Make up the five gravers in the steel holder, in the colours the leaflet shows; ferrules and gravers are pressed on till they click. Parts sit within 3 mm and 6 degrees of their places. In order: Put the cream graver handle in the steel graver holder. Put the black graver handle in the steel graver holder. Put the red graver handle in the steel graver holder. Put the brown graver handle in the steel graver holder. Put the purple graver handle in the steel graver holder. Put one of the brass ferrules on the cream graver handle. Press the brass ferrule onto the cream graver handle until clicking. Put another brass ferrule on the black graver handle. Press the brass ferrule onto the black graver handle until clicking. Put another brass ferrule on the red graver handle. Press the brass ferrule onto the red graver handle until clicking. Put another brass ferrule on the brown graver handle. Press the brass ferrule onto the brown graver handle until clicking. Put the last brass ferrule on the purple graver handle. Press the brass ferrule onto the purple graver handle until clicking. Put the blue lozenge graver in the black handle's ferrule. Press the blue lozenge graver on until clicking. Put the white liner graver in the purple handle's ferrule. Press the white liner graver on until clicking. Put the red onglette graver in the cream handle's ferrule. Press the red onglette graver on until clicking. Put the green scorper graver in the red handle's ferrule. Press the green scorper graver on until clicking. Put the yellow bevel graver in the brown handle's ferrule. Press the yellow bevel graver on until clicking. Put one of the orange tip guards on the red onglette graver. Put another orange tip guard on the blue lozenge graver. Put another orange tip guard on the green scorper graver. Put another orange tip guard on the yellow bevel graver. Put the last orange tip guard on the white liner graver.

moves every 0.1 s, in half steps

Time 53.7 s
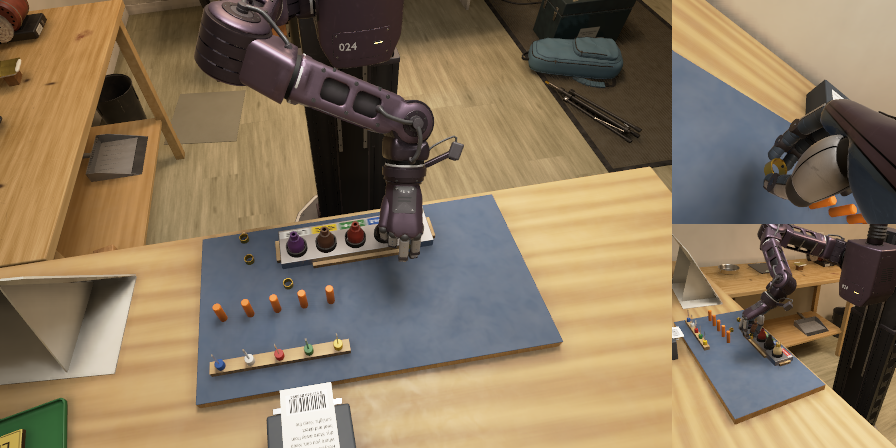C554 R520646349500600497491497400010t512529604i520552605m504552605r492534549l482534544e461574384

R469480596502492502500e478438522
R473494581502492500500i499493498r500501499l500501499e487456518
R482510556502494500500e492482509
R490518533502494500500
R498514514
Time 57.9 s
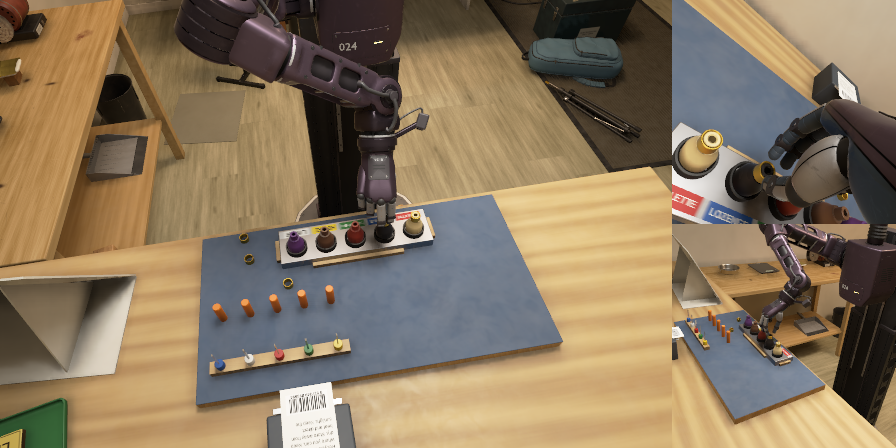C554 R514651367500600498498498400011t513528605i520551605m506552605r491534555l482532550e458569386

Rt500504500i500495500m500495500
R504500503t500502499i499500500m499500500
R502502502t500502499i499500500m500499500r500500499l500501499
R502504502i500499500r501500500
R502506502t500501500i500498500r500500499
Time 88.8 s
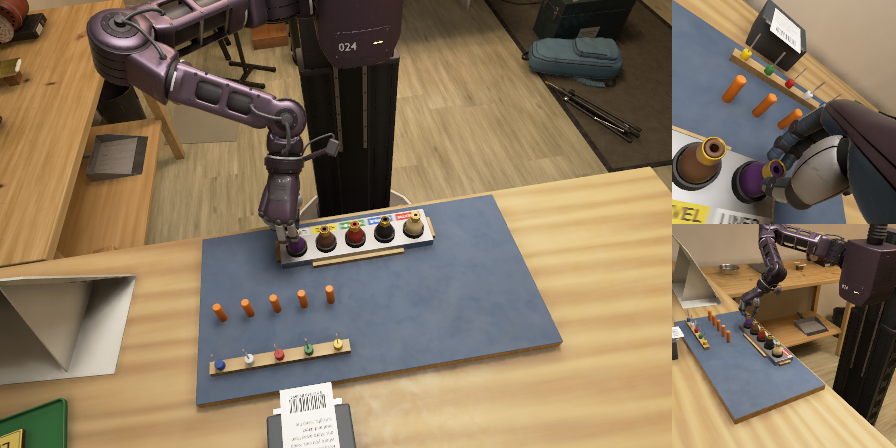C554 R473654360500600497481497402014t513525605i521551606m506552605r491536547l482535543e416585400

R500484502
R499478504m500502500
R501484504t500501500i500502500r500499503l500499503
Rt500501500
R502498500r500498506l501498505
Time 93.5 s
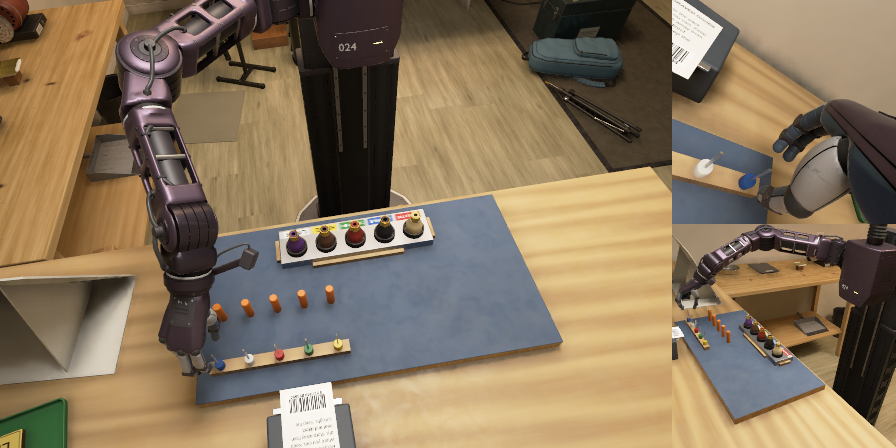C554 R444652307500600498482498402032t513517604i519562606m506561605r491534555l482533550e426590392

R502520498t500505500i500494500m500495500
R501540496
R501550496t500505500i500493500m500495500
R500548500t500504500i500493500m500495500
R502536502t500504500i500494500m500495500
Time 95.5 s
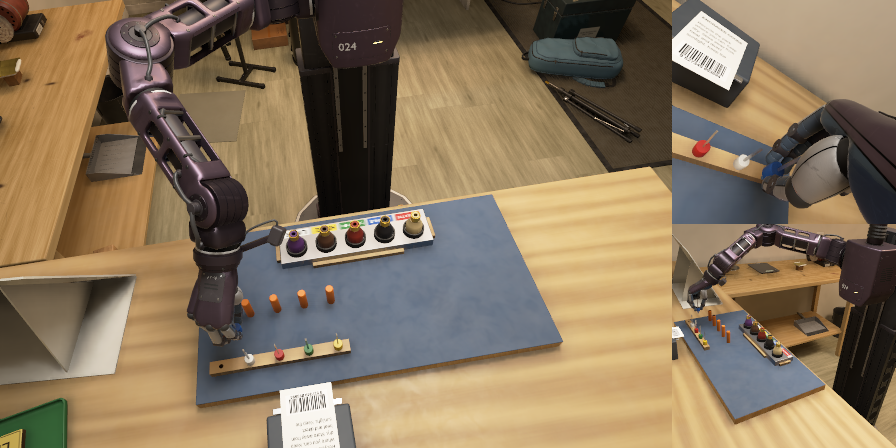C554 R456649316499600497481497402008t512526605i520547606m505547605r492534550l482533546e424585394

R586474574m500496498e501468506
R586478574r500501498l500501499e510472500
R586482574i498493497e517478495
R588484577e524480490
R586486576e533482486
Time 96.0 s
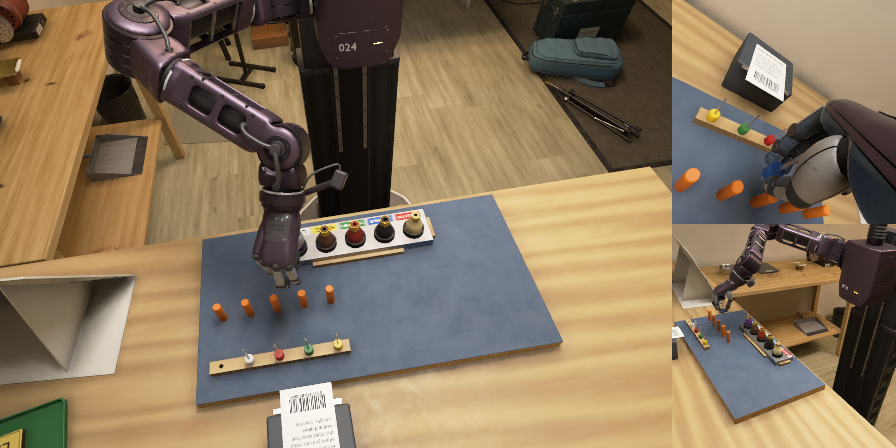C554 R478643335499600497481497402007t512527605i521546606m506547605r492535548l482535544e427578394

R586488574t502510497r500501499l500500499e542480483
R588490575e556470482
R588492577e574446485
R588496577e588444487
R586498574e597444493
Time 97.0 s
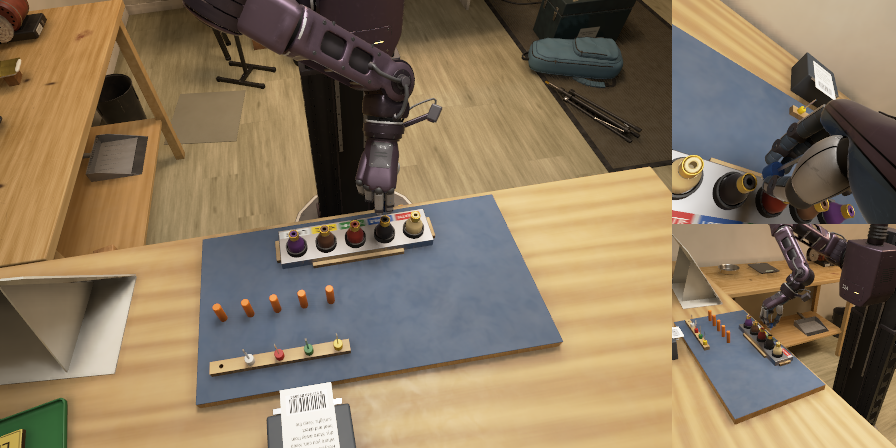C554 R514644366499600498481497402008t512527604i521546606m506547605r492536547l482535543e463561389

hold
hold
hold
R502508498
R501516496
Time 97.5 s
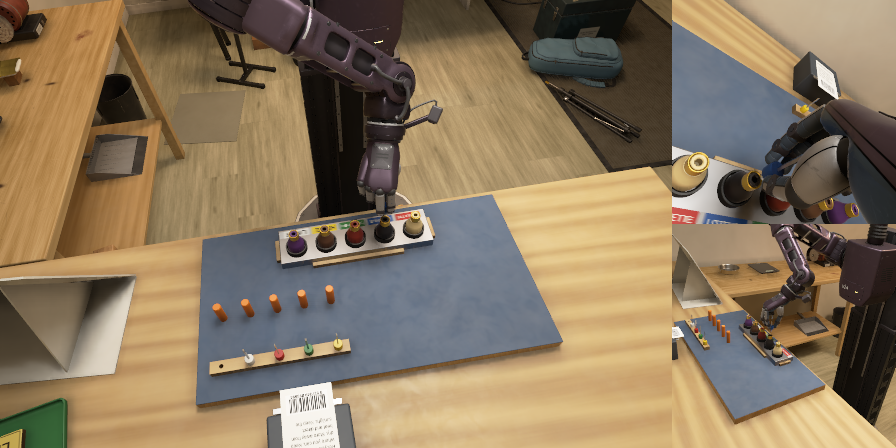C554 R514645366500600498481498402008t513527604i521547606m506547605r492536547l482535543e464561389

R500518498
R502516500
R502514502
R502510502
hold
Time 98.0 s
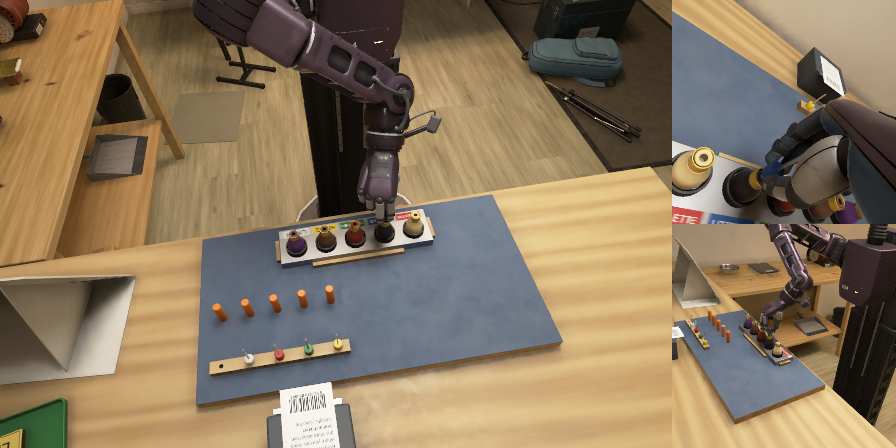C554 R514649366499600498482498402008t513527604i521547606m505547605r492536547l482535543e465564387

Ri497492497m500498499
hold
hold
R502504502
R502506502
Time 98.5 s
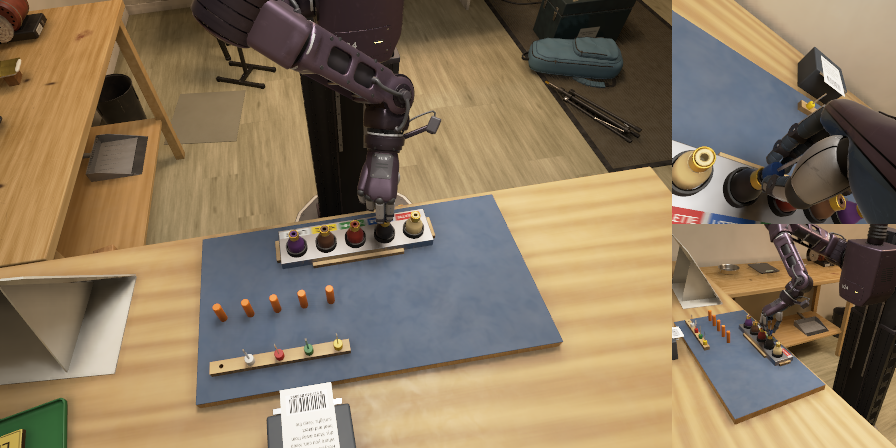C554 R514650366500600498482498402008t513526604i520547606m506547605r492536547l482535543e465565387

R502506502
R502504500
hold
R502500502
hold
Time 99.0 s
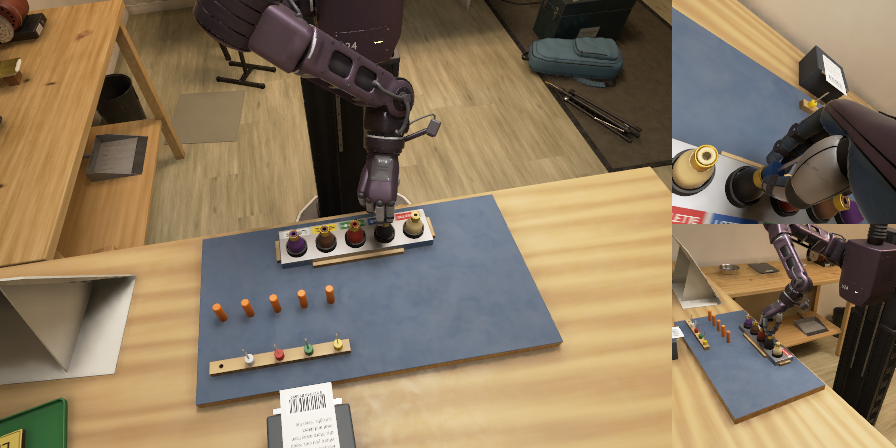C554 R514651366500600498481498402008t513526604i520547606m506547605r492536547l482535543e466566387

hold
Rt502508498i499494498
R502498502t501503500i500498500m500499500
R502496502t500499500i500501500m500501500
R502492502t500497500i500503500m500503500
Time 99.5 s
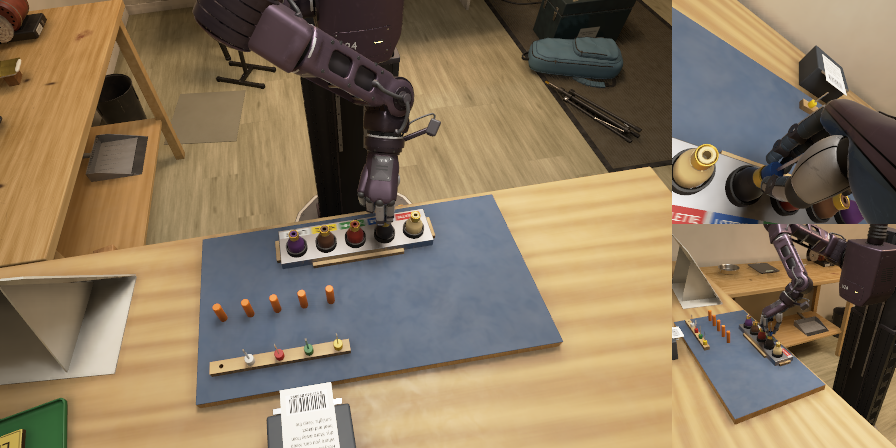C554 R514651366500600498482498402010t513525605i520548606m506548605r492536547l482535543e465566387

R501484504t500497500m500504500
R501476506i499502500m500503500
R501482506t500501500i500504500m500503500r500500501l500500501
Rt500502500r500499504l501498502
Ri500502499r500499503l500498504
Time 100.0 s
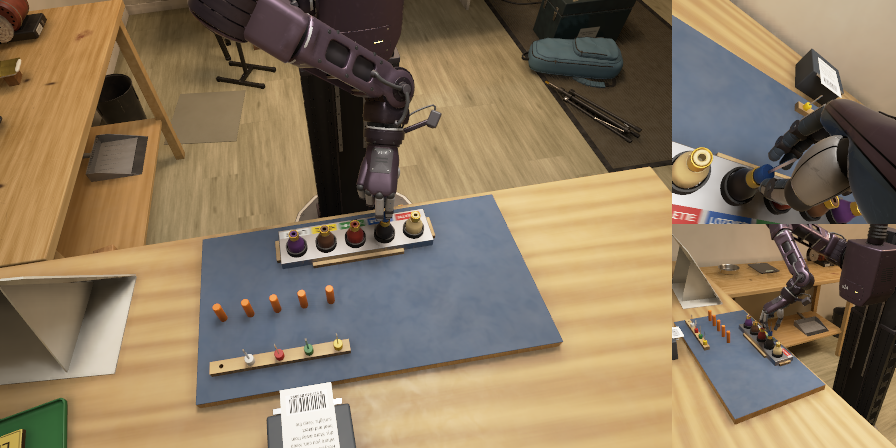C554 R514647367500600498481498402016t513524605i520553606m506552605r492535549l482534544e464563388

Rr500499505l500499503
Rt500507500i500493500m500495500r500499505l500500505
Ri500495500
Rt500506500i500494500m500495500
Rt500506500i500493500m500495500
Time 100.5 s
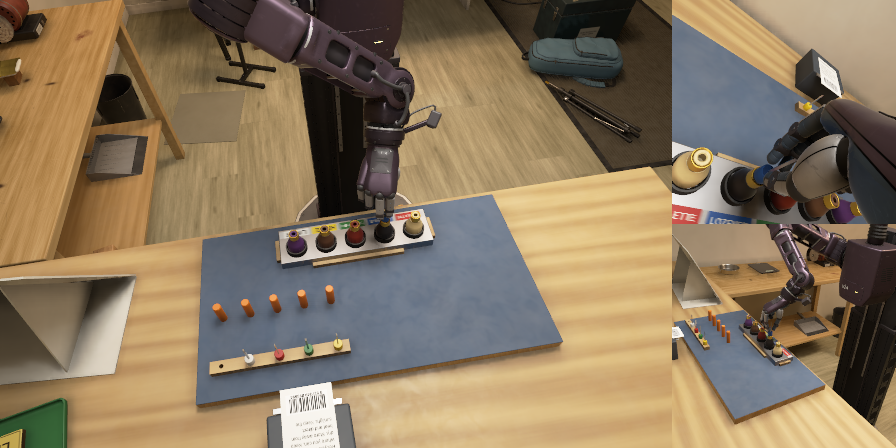C554 R514647367500600498481498402004t513531605i520548606m506548605r492534555l482533550e464563388

Rt500506500m500495500
Rt500503499i500497499m500498499
Rt500503499i500497499m500498499l500500499
R502500502t500503499r500500499
R502502502
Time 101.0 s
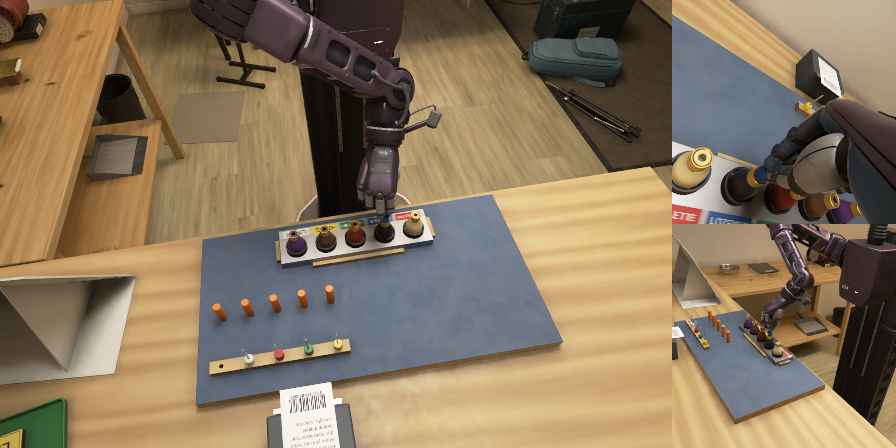C554 R514647367500600498481498402000t513536604i520542605m506544605r492534555l482533549e464563388

R502506502
R502508502
R502512500e506504499
R502518502
R500520502
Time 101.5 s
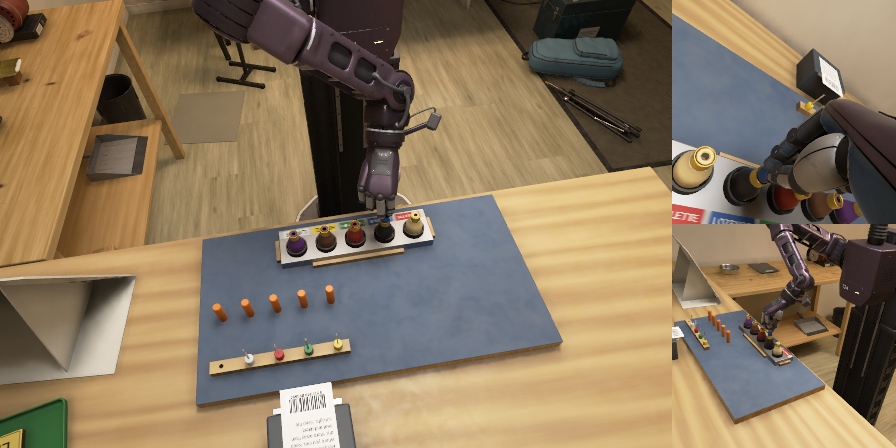C554 R514649367500600497482497402000t512535605i520541605m506543604r492534554l482533549e465564388

R500522500
R500524500
Rm500500501
hold
hold
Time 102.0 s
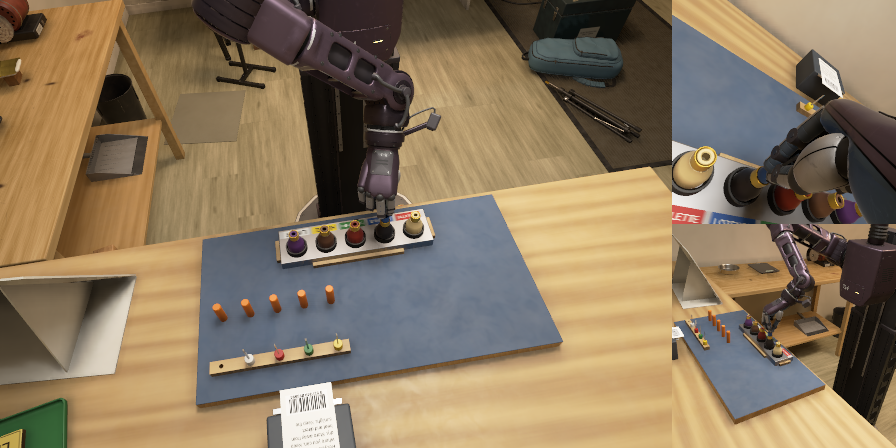C554 R514649367500600496481496402000t512535605i520540605m506542604r492534554l482533549e465564388

R500510502t501501500i500503501m500502501
R500500502t501494500i502510502m500509502
R500494500t500485500i501517501m500516501r500500501l500500501
R500488500t500483500i501517501m500517500
R502480502i499516499m500513499
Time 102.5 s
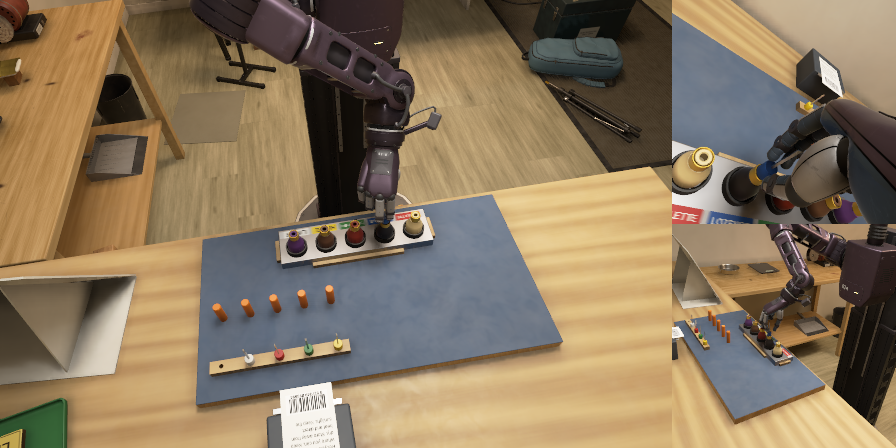C554 R514648367500600498482498402019t512524605i521554606m506556605r492534555l482533550e465563388

R502468502i499508500m500506500
R502452502e489464518
R496438497e482456523
R476444477i500499500
R452460453
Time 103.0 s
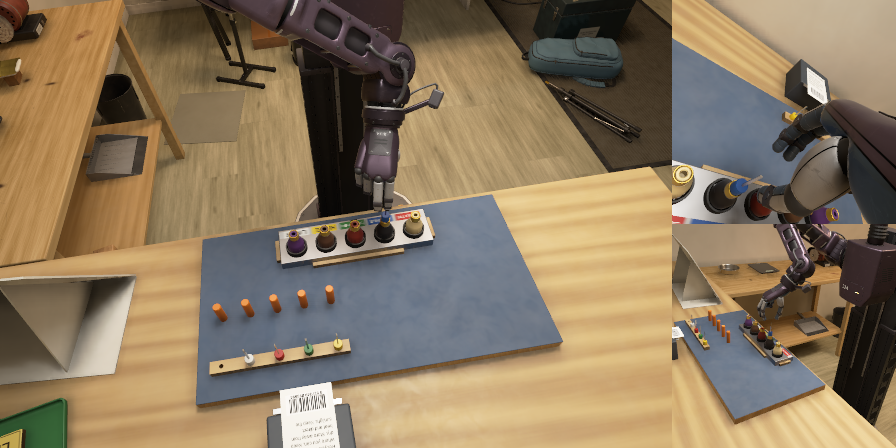C554 R512635365499600498482498402032t512517605i520562606m506562605r492534555l482533550e459555392

R436482436
R430496428
R430508428e429538499
R430512428e431546498
R430516428e435554499
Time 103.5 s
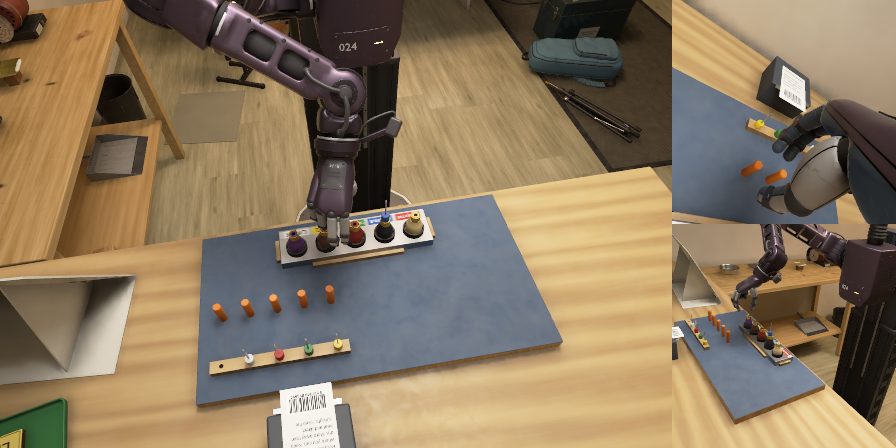C554 R494635346500600498482498402032t512517605i520561606m506562605r492534555l482533550e441562393

R432518429e442560498
R432520429e449556501
R431522431e459554501
R431524431e467554500
R431526431e480540500
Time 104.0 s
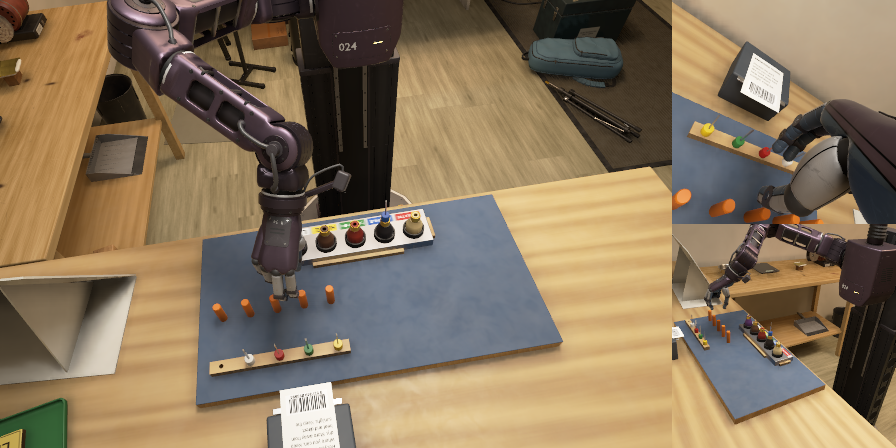C554 R475640327500600499482498402031t512517605i520561606m506562605r492534555l482533550e429577393

R433530433
R436532436
R443534443
R456532453
R475528471
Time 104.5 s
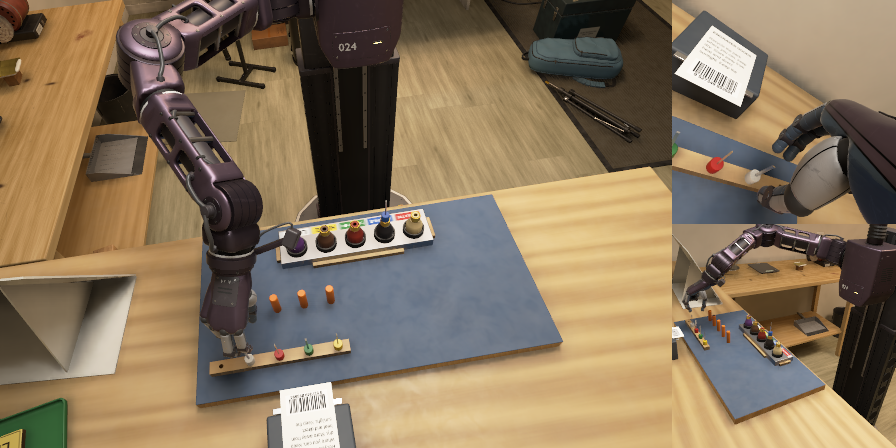C554 R458649311499600499482499402031t512517605i520561606m506562605r492534555l482533550e429586391

R490522486
R497512495
hold
hold
hold
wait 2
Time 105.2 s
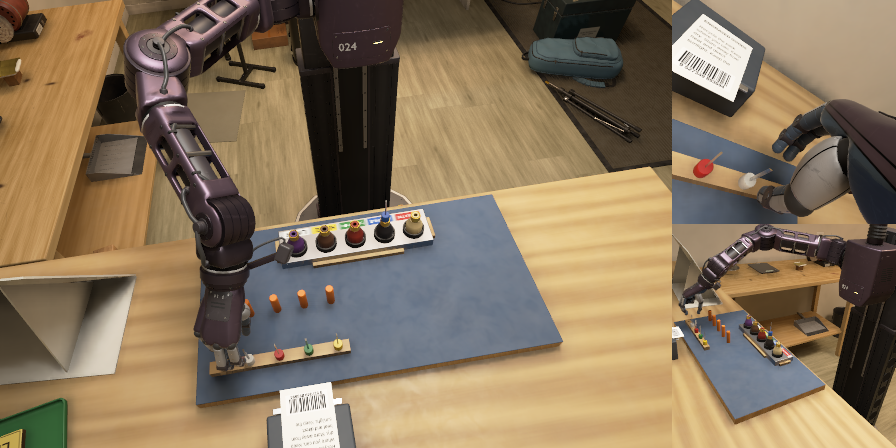C554 R456652309500600498482498402031t512517605i520561606m506562605r492534555l482533550e430588390

R504498503
hold
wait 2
R502518498t500506500i500494500m500495500
R501540496
R500552498t500506500i500493500m500495500
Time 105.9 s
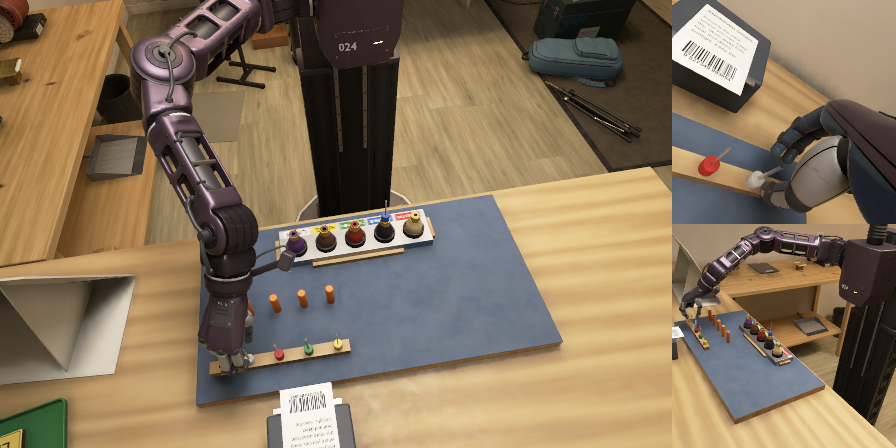C554 R456658308500600498482498402022t512522605i520556606m506558605r492534555l482533550e431591389

R500548500t500505500i500493500m500495500e511522494
R502536502t500505500i500493500m500495500
R502522502t500505500i500493500m500494500
R501510504t500506500i500493500m500494500
R502502502t500501499i500498499m500494499
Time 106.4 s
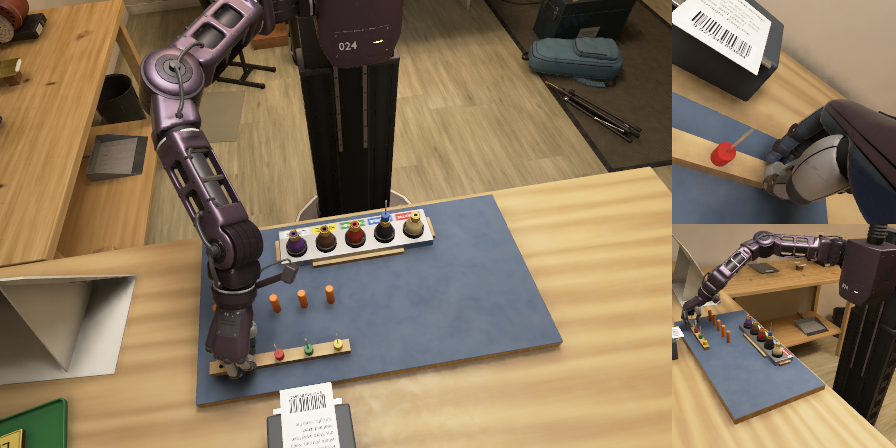C554 R456665308500600498481498402009t512528605i521548607m506551606r492534555l482533550e433595388

R502500502t500504499i499496498m500498499
Rt501509497i499495498m499497498r500500499l501500499
Rm500498499r500500497l501500498
R502496502m500498499
R500486502l500500498
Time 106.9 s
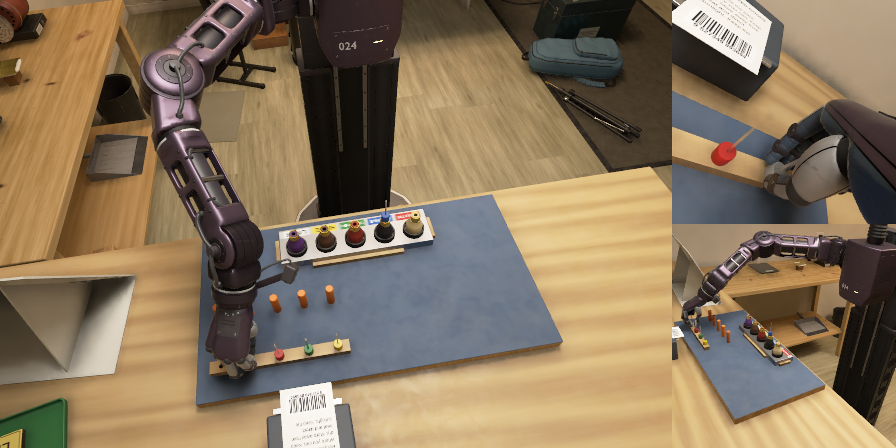C554 R456665308499600498481498402008t512528605i521547606m506551605r492534553l482533548e433595388

R501472504m500497499r500500498l500500498
R505454515
R511442530m500496498r500500498l500500498
R518440556r500501498
R527446578t502509498i498495498m499495498l500501498e456452533
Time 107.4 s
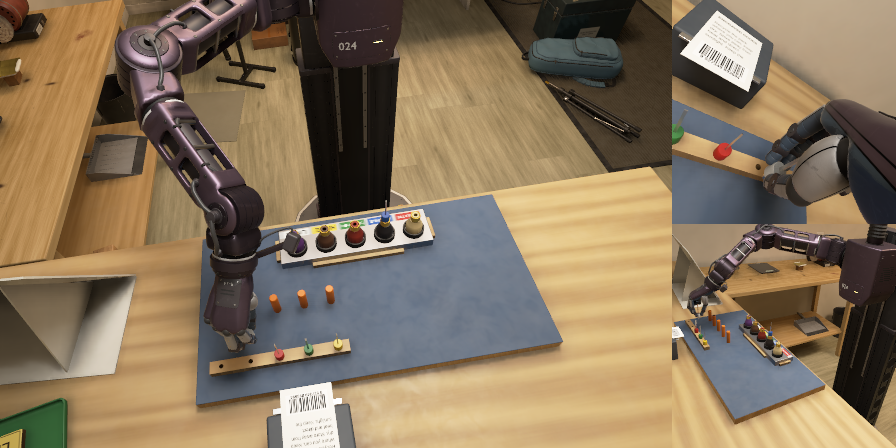C554 R459653316499600497481497402007t512528605i521547606m506551605r492534550l482533545e427587392

R530452593t502510497r500501498e455456537
R531458597e459466535
R531466599r499501498l500501499e464478532
R531472599i499494498l500501499e470478529
R533476601
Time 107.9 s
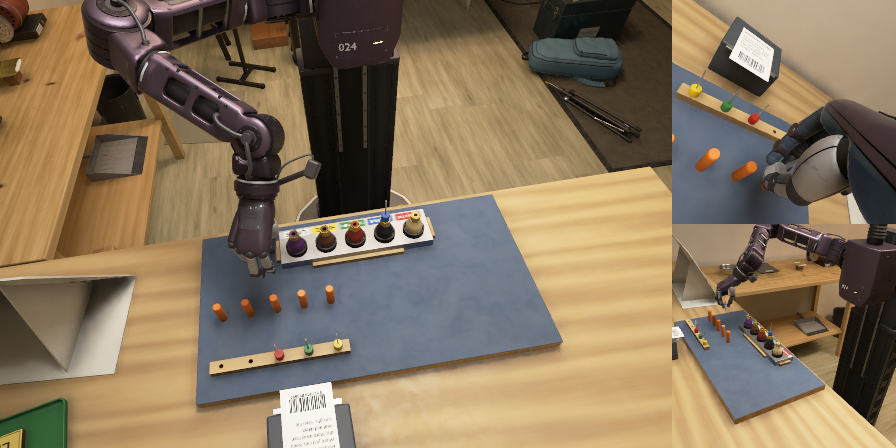C554 R466643341500600497482497402007t512529605i520547606m505550605r491535548l482535544e417579400

R533482601
R530494591
R525504576
R517514552
R511518528
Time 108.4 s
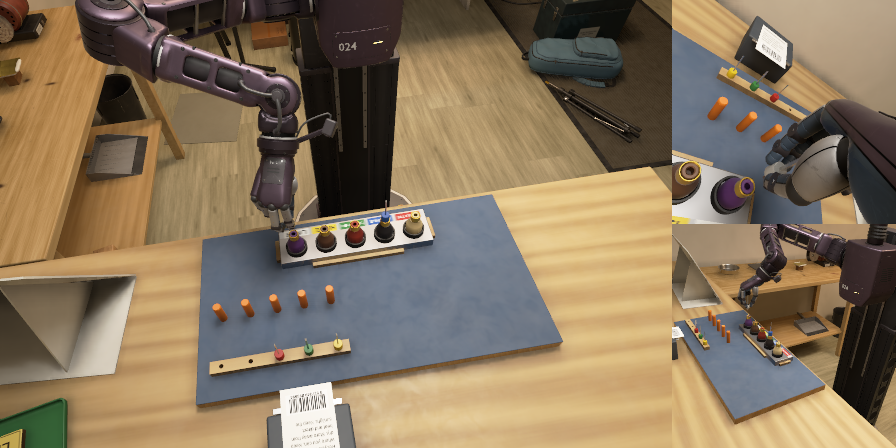C554 R472643360500600497481497402007t512529605i520547606m505550605r491535548l482535543e415578403

R506514513
R503504505
hold
hold
R504508501e505498497
R506518499
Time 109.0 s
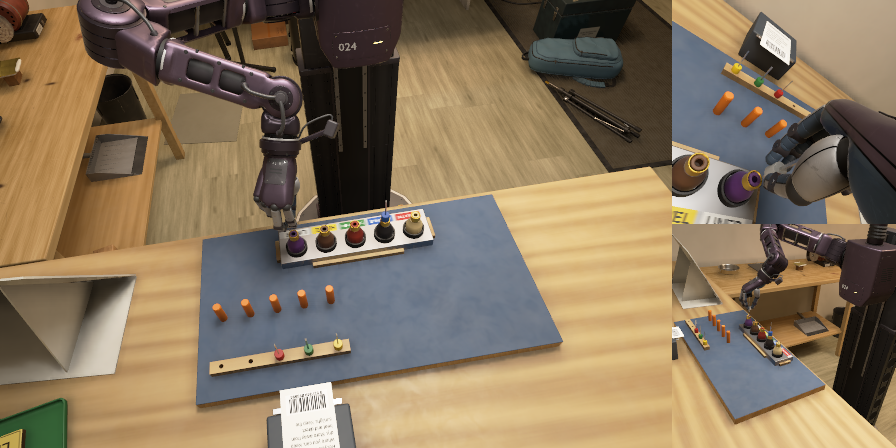C554 R473645361500600498481498402007t512529604i520547606m505550605r491535548l482535543e415579402

R504520499
R502518500
R502512502
R502508502
R502504502
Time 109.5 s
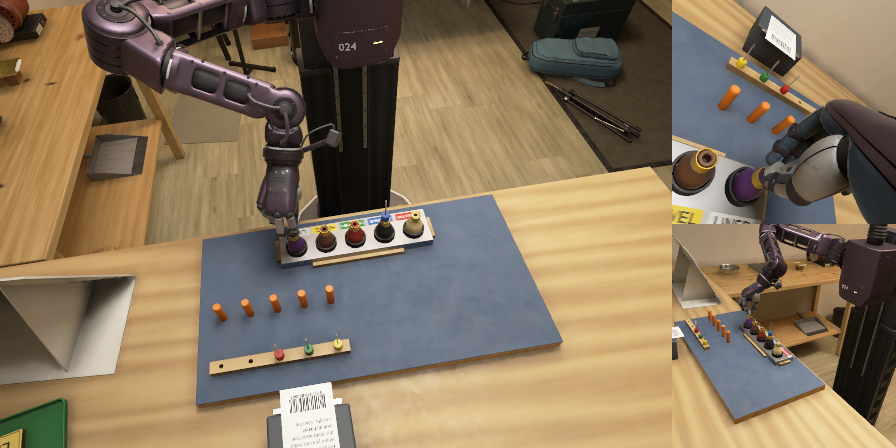C554 R473649360500600498481498402007t512529605i520547606m505550605r491535548l482535543e416581401

hold
Rt500509497r500501499l500500499
hold
hold
R502504500
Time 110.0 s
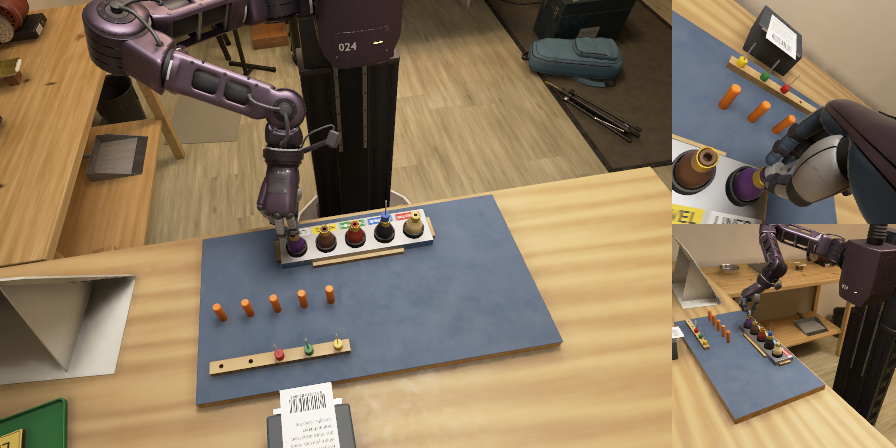C554 R473649360500600498481498402007t511529604i520546606m505550605r491536547l481535543e416581401

R502506500
R502506502
R502504502
hold
hold
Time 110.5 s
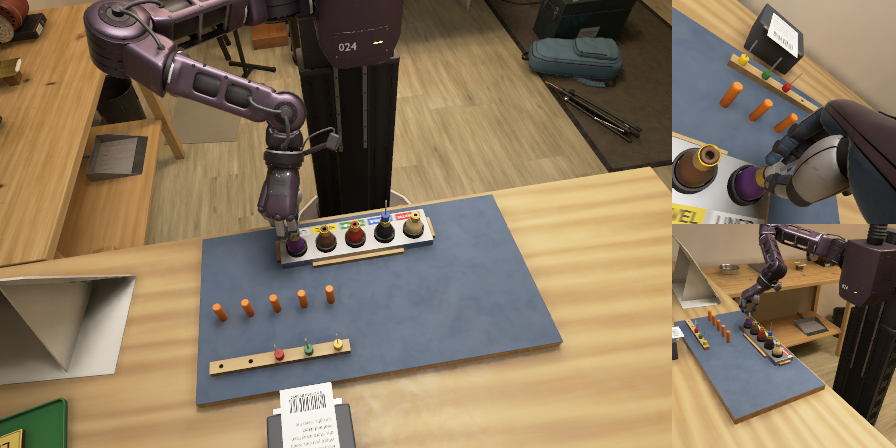C554 R473651360499600498482498402007t511529604i520546606m505550605r491536547l481535542e416582400

hold
Rt501505499i499497499m500497499
R502498502t500501500i500499500m500499500
R502496502t500498500i500502500m500502500
R502492502t500497500i500504500m500504500
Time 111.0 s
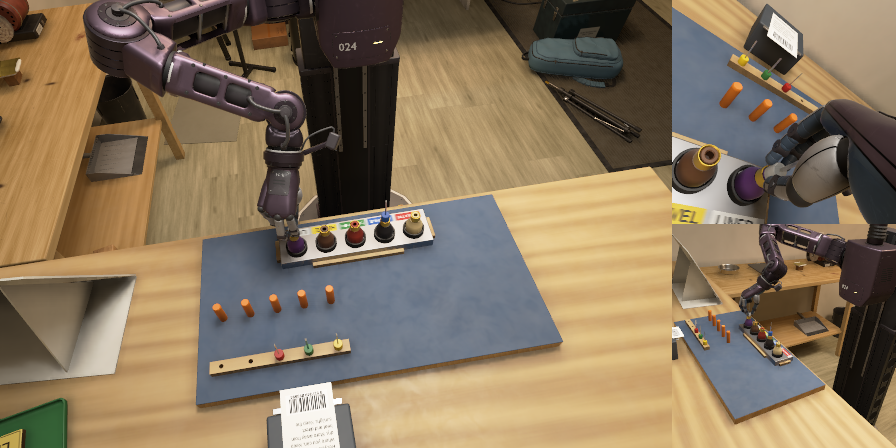C554 R473650360500600498481498402010t511527605i520547606m505552606r491536547l481535542e416582400

R500484502
R499478504t500498500
R499482504t501500500i500504500m500499500r500499503l500499503
hold
Rr500498506l501498505
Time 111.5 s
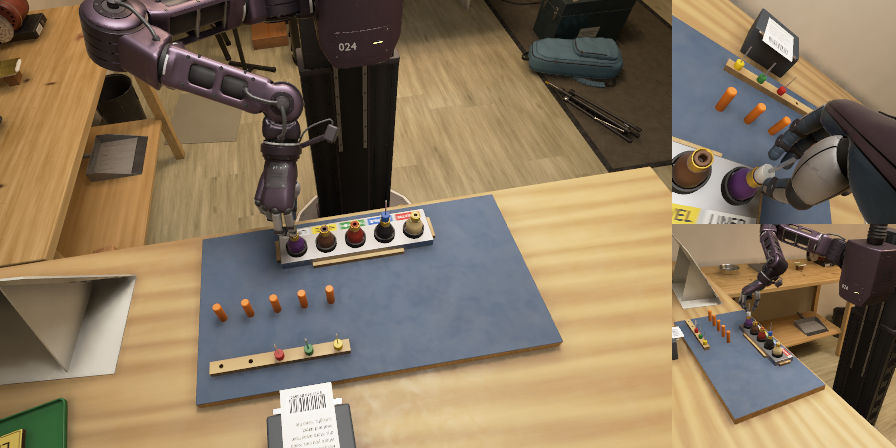C554 R472647361500600498482498402015t512525605i520553606m505553605r491535549l481534545e415580402

Rr500500503l500500503
Rt501500500r500500503l500500503
Rr500500502l500500501
Rl501500501
R500500500r500500502l501500501
Rr500500501
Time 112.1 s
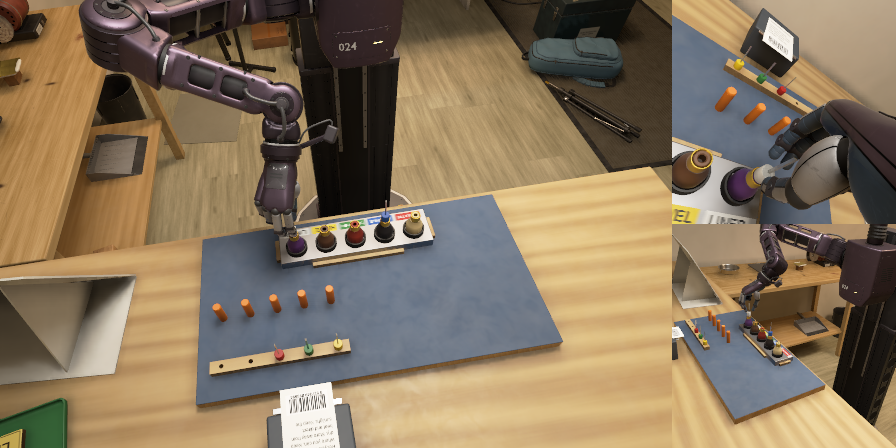C554 R472647360500600498481498402015t513525605i520553606m505553605r491535554l482533549e415580402

R502500502
Rr500499501l500499501
hold
Rt500506500i500493500m501495500
hold
Rt500506500i500493500m500494500
R504500503t500506500i500493500m500494500
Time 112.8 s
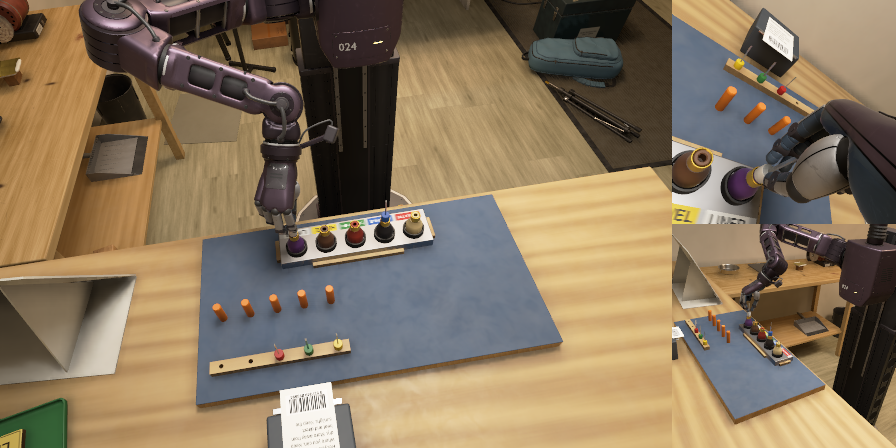C554 R472647361500600498482498402004t513531605i520547606m506548606r492534556l482532550e415580402

Rt500505500m500494500
R502502502i499497499m500499499
R502504500t500502499i499497499m500499499r500500499l500500499
R502506500t500502499m500499499
R502510502
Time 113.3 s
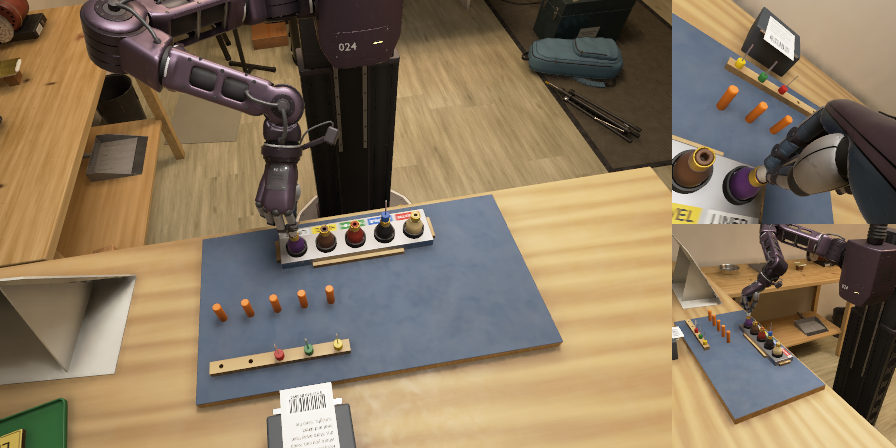C554 R473648361500600498482498402000t513535605i520542605m506544605r492534555l482532549e415581401

R502514502
R500520502500498500500r500500499
R500524502i500499500
hold
hold
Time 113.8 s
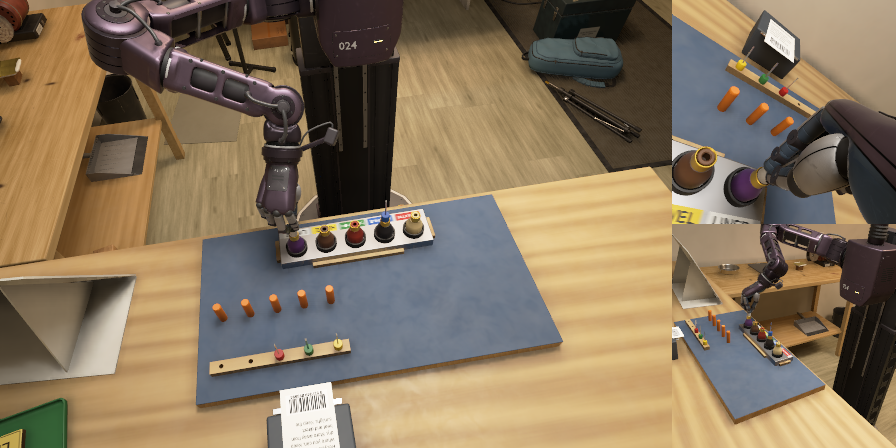C554 R473649361500600496482496402000t512534605i519540605m506542604r492534554l482532549e415582401

R500522502
hold
hold
R500510502t500501500i501502501m500502501e504496499
R500500502t500494500i502512502m500509501r500500501
R502494502t500486500i501517502m501516501l501500501
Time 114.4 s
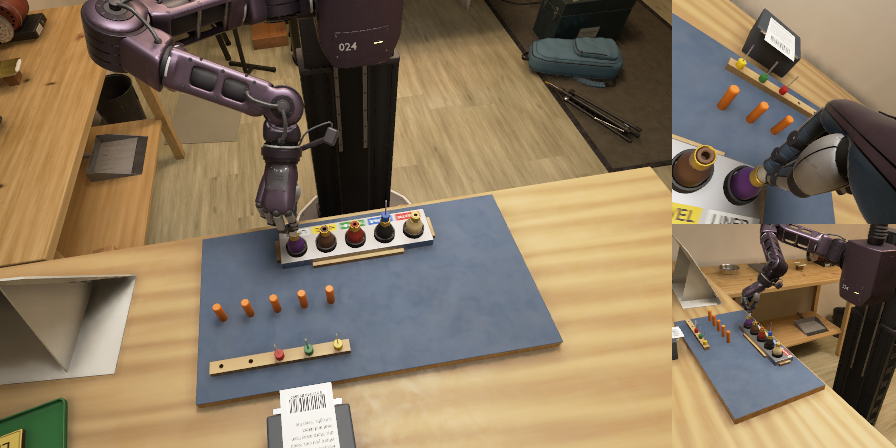C554 R472649361500600497482497402000t512533605i520541605m506545605r492534554l482532549e415581402

R502488502t501484499i501517500m500517500
R502480502t500488500i501518498r500500501
R502468500t500494500i499510498m499505500
R502448500
R501436496i499500500
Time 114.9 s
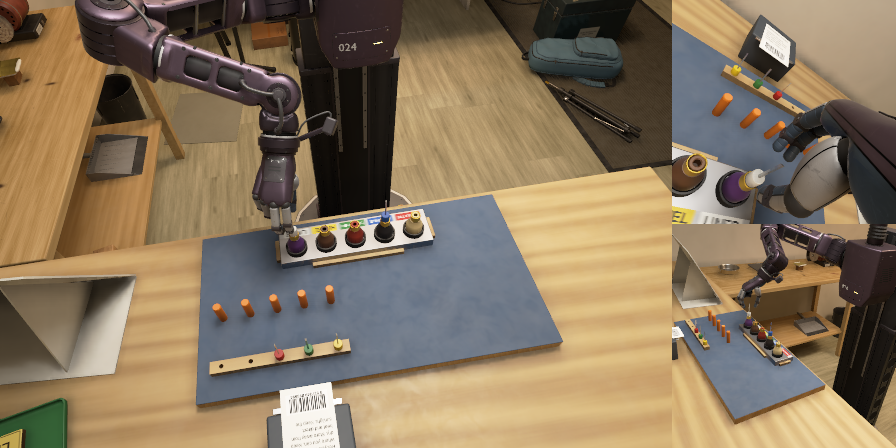C554 R472642361500600497482497402032t512517605i520562605m505562605r492534555l482532550e414578404

R500444464e503472507
R497464424500498500500e513480494
R495492402500496500500e522496482
R492514395e527512472
R491528395500496500500e535520466
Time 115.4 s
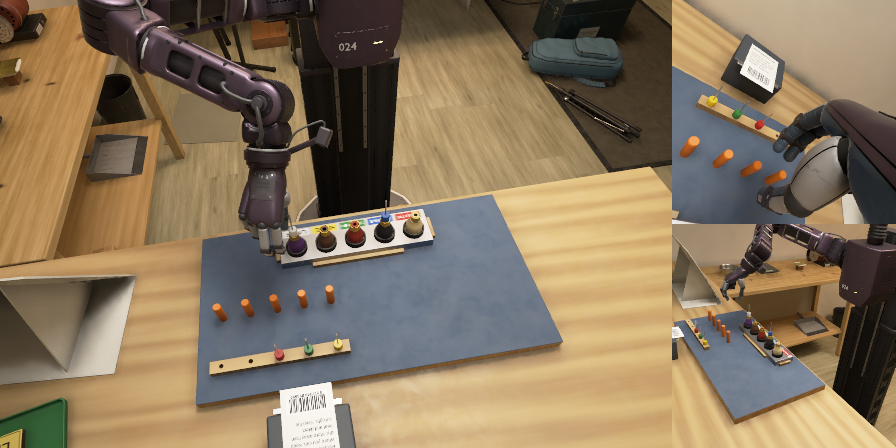C554 R471635342500600498484498401032t512517605i520561605m505562605r492534555l482532550e418574401

R492534397e539524462
R493542401498496502500e544530461
R495546406496496501500e548534462
R494548420496496499500
R495548438
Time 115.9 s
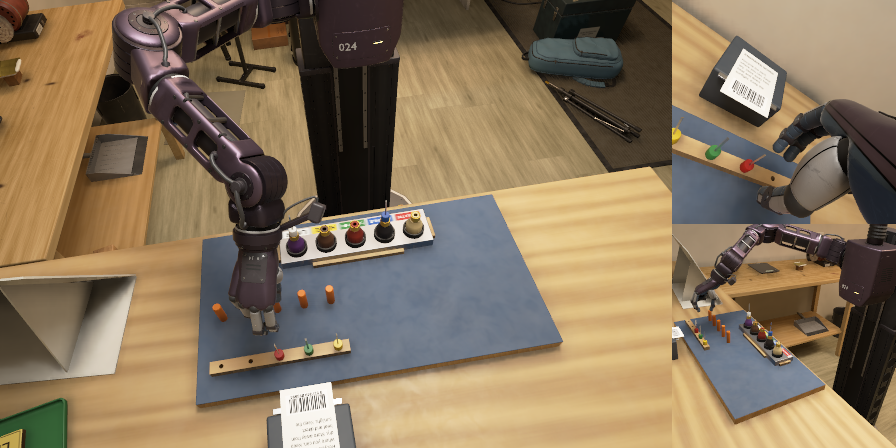C554 R469645316500600498488498401032t512517605i520561605m505562605r492534555l482532550e430582391

R497542461498498500500
R499530482498496502500
R501516494
hold
hold
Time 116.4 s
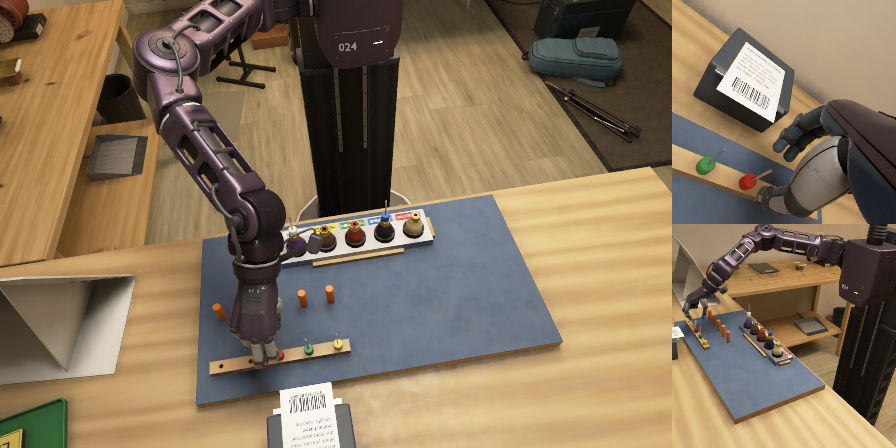C554 R468652310500600497490497401032t512517605i520561605m505562605r492534555l482532550e434587388

R502500502
R500504502t500506500i500496500m500495500
R500520498
R499538496i500496500m500495500
R500550498t500505500i500496500m500495500
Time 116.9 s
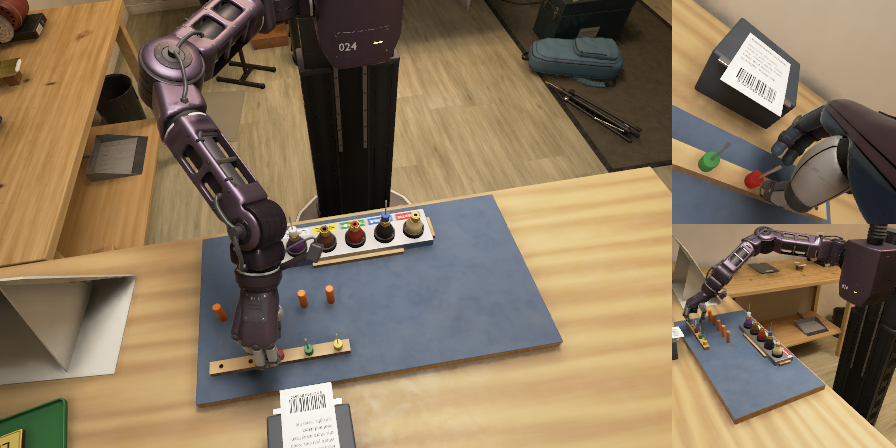C554 R468658309500600497490497401021t513522605i520557605m505556605r492534555l482532550e435590388

R502548500t500504500i500496500m500495500
R502536502t500504500i500496500m500495500
R502524502t500505500i500496500m500495500
Rt500505500i500496500m500495500
R502502502500500500500t500503500i500496500m500495500
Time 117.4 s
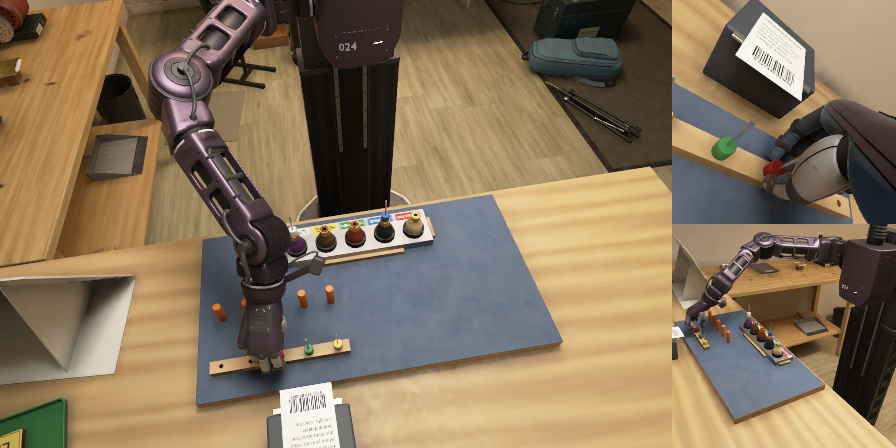C554 R468665309500600497490497401010t513528605i520551605m505549606r492534555l482532550e437595387

Rt500500499i500496501m501500500
Rt500504499i499500500m500499499
Rt501509498i499499499m500497498r500500499l500501499
R502496502t501513497i499497498m499495498r500500497l500500498
R502486502
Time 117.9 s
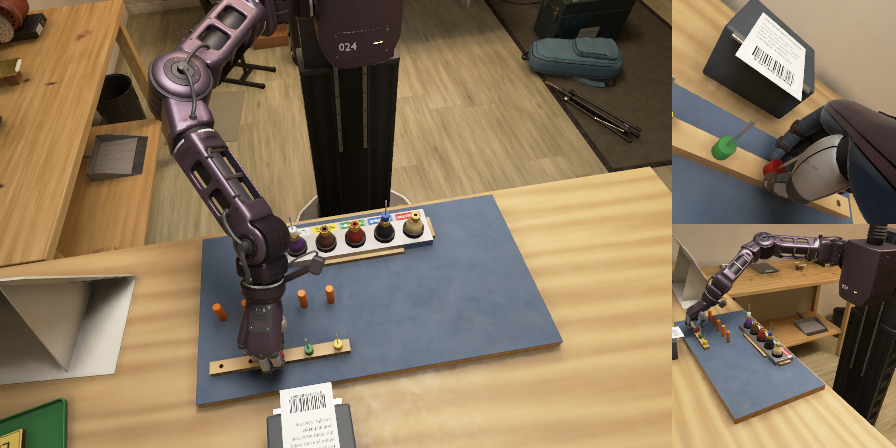C554 R468665310500600498490498401008t513529605i519551605m505549605r492534554l482533549e437595387

R504470503t501510497m500495498l501500498e498478502
R512452510r500500498l501501498e493464505
R524440525r500500498
R544438547
R566446565t500509497i500495498r500500498l500500498
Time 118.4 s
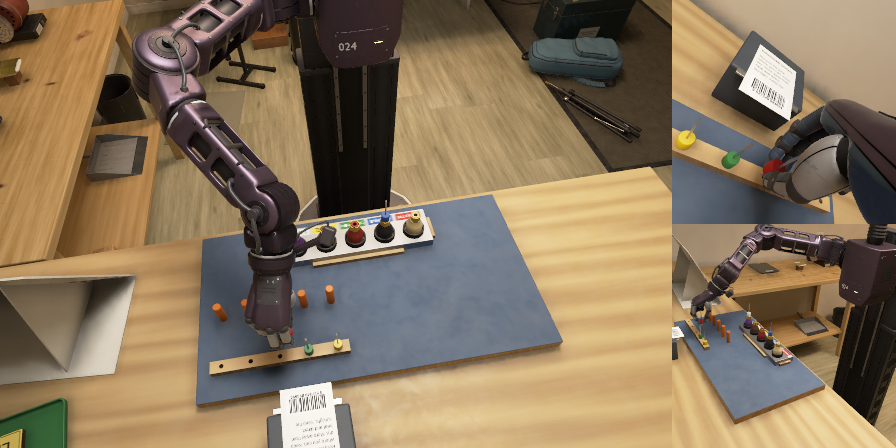C554 R474652316500600497490497401008t513529605i520551605m506549605r492534551l483534546e434587388

R576456575
R581464580e514464501
R583470582i499496499r500501498l500500498e523466498
R581474582e532472494
R581480582e538478491
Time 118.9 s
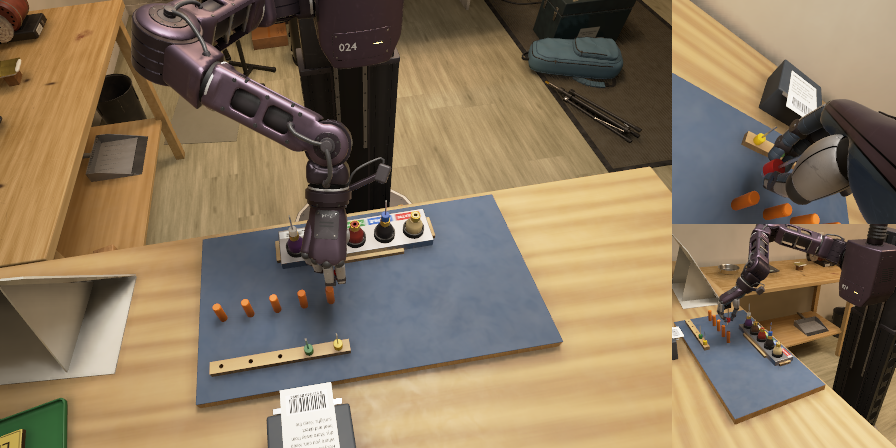C554 R495644336500600497489497401008t513529605i520551605m506549605r492534548l482533544e438578388

R585482582e546474490
R585486582r500501499l500501500e567462492
R585488582e580450496
R584492584e595440505
R581498582e598448509
